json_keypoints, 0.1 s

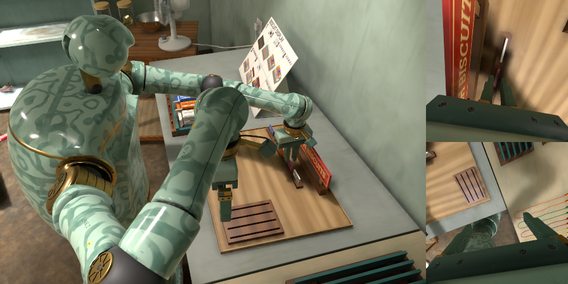R 371 -244 314, 0 0 -100, 0 -100 0, 110. L 633 92 62, 4 1 -100, -99 -12 -4, 15. Base. Camera 335 -679 838, 4 75 -66, 100 -8 -3
{"right": {"points": [370.7, -244.3, 433.7, 370.5, -179.3, 313.7, 370.5, -309.3, 313.8]}, "left": {"points": [627.6, 90.9, 182.1, 615.4, 89.5, 61.5, 649.9, 93.8, 62.9]}, "base": [0.0, 0.0, 0.000]}

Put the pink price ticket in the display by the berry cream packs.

{"right": {"points": [370.3, -243.9, 434.0, 370.1, -179.0, 314.0, 370.2, -309.0, 314.0]}, "left": {"points": [627.3, 91.7, 169.5, 615.3, 90.3, 48.8, 649.8, 94.5, 50.3]}}
